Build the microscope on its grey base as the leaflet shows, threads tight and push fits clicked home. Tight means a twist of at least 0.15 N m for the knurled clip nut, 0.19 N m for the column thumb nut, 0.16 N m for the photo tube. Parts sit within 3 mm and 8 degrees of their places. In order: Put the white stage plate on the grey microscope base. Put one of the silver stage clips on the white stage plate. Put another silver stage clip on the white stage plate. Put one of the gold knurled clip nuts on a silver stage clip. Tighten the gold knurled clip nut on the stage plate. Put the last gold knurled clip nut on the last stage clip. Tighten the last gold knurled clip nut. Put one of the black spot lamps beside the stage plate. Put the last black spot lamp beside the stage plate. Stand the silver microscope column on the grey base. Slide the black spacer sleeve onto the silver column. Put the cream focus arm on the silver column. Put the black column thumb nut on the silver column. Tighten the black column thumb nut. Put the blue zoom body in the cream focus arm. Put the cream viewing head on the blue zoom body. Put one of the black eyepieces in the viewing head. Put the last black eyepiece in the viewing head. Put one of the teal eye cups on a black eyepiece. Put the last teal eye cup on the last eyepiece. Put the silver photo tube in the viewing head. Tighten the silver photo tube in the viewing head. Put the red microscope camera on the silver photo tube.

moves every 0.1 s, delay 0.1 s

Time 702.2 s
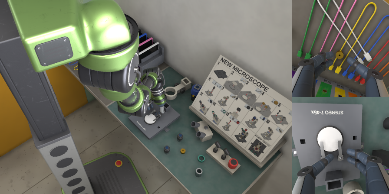C551 R509806473483598506433484572033t500474645i512525647m488525647e488705410 L419804583500600500410500544033t500526646i512476646m488475647e430710498

hold
R500498499
R500496499
R500493499
R500486497
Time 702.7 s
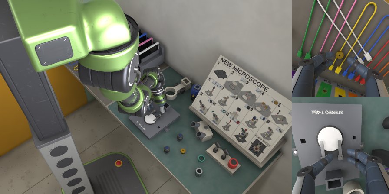C551 R509805474483598506433484572034t500474645i512525647m488525647e488705410 L419804583500600500410500544033t500526646i512476646m488475647e430710498

R502477495501498499500
R509472480501495498500
R518472462501492496500
R527478446501491496500
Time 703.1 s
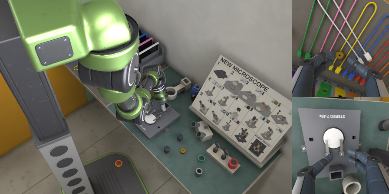C551 R511798470484599506430485570034t500474645i512525647m488525647e486708403 L419804583500600500410500544033t500526646i512476646m488475647e430710498

R533485436501490495500
R536491433501490496500
R537495432500490496500
R537498433500490496500
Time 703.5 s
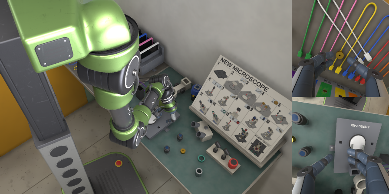C551 R522793450488599506422487561034t500474645i512525647m488525647e482713383 L419804583500600500410500544033t500526646i512476646m488475647e430710498

R538502433499489495500
R538507435498489495500
R538514438497490494500
R532521451497492494500
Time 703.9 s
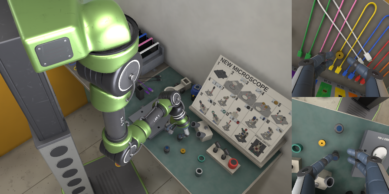C551 R536794428492600504414491551034t500474645i512525647m488525647e476714369 L419804583500600500410500544033t500526646i512476646m488475647e430710498

R524527468497494493500
R514526485497496494500
R507520495
R502511499499499497500
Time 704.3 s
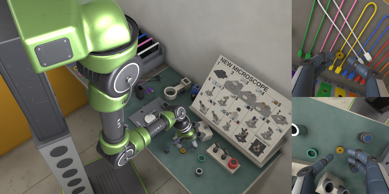C551 R544802418498600500411498545034t500474645i512525647m488525647e474714367 L419804583500600500410500544033t500526646i512476646m488475647e430710498

R500505499
hold
hold
hold
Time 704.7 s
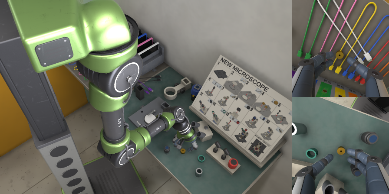C551 R544804418500600500410500545034t500474645i512525647m488525647e474714367 L419804583500600500410500544033t500526646i512476646m488475647e430710498

R500506498
R500513498501499500500
R500517499
R500518499
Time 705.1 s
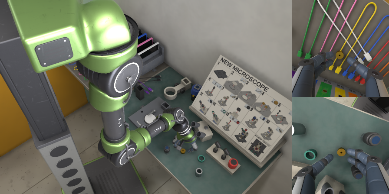C551 R544807417500600500410500544034t500474645i512525647m488525647e475714368 L419804583500600500410500544033t500526646i512476646m488475647e430710498

R500514499500500500500
R499510499
hold
hold
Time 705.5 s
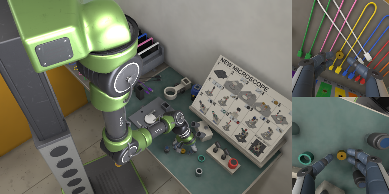C551 R544811417500600500410500544034t500474645i512525647m488525647e476714370 L419804583500600500410500544033t500526646i512476646m488475647e430710498

R500500499
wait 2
Rt500508500i500491500m500491500
Rt500511500i500488500m500488500
Rt500501500i500498500m500498500
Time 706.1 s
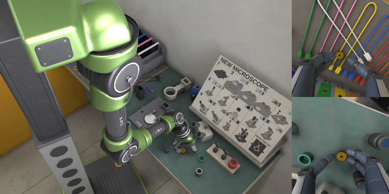C551 R544812417500600500410500544026t500478645i512521647m488521647e477714370 L419804583500600500410500544033t500526646i512476646m488475647e430710498

Rt500507498i500494498m500494498
Rt500513495i500490496m500490496
Rt500518493i500485495m500485495
Ri500488496
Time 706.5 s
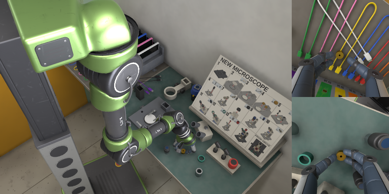C551 R544812417500600500410500544015t500484644i512515646m488516646e477714370 L419804583500600500410500544033t500526646i512476646m488475647e430710498

Rt500514494
hold
hold
R499496499
R499491499
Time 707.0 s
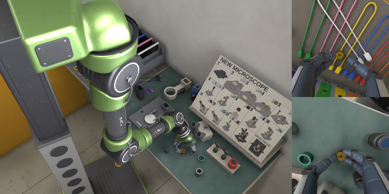C551 R544812417500600500410500544014t500484644i512514646m488515646e477714370 L419804583500600500410500544033t500526646i512476646m488475647e430710498

R499479498501497501500
R498468499502493501500
R489457512502487501500
R478454529503483501500
